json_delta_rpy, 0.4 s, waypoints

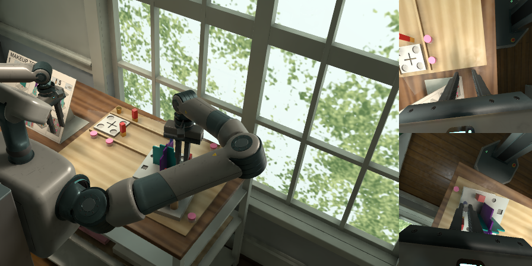R 495 -250 242, -8 -2 -100, -26 97 0, 15. L 494 360 138, 0 -10 -99, -100 0 0, 40. Base. Camera -517 -853 1372, 68 36 -64, 50 -86 5

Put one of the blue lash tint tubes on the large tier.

{"right": {"position": {"x": 2.1, "y": 1.8, "z": -6.9}, "rotation": {"roll": -0.3, "pitch": 0.0, "yaw": -0.5}, "grip": 0.07}, "left": {"position": {"x": 0.0, "y": 0.1, "z": -0.1}, "rotation": {"roll": 0.5, "pitch": -0.2, "yaw": 0.5}}, "base": {"forward": 0.0, "left": -0.8, "turn_left": 0.0}}
